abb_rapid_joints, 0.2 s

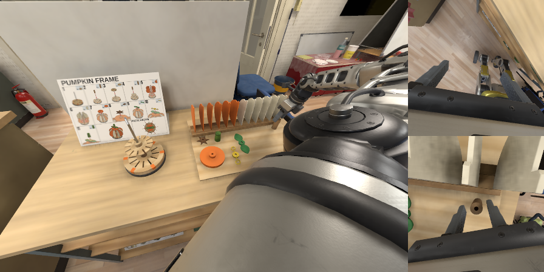R joints 67 110 -102 68 -57 50 -39, 184 -728 80, 25 -7 -97, -26 -96 0, 44. L joints 108 71 -78 134 -65 106 -112, 280 250 302, 0 0 -100, 0 -100 0, 110. Torso joints 449. Base. Head -48 45. Camera 95 -60 504, 47 -52 -71, -74 -67 0
T_ROB_R: MoveAbsJ [66.5,109.5,-102.4,67.8,-56.9,49.7,-39.1], vmax, fine, tool0;
T_ROB_R: g_MoveTo 44.2;
T_ROB_L: MoveAbsJ [107.8,70.7,-77.6,134.2,-64.6,106.2,-112.2], vmax, fine, tool0;
T_ROB_L: g_MoveTo 110.0;
Set_torso [449.0];
Set_base [0.0,0.0,0.0];
Set_head [-47.9,45.1];

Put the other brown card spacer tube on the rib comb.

T_ROB_R: MoveAbsJ [67.4,107.6,-106.5,66.4,-54.3,47.0,-40.9], vmax, fine, tool0;
